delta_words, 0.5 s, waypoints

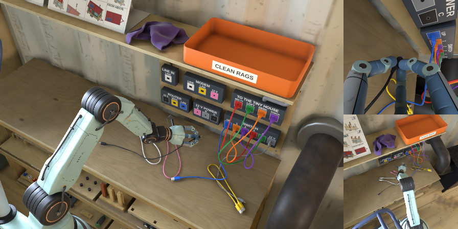R 107 1189 1073, 83 46 33, 56 -59 -58, 6, tips 0 -16 146, 4 2 144, -10 7 145. Base. Camera 1298, 0 70 72, 100 0 0

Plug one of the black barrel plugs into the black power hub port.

R right 31 up 32 away 4 tipnear 11 ccw 23 tipright 6 close 6t500502499i498499499m502497498 B500500500
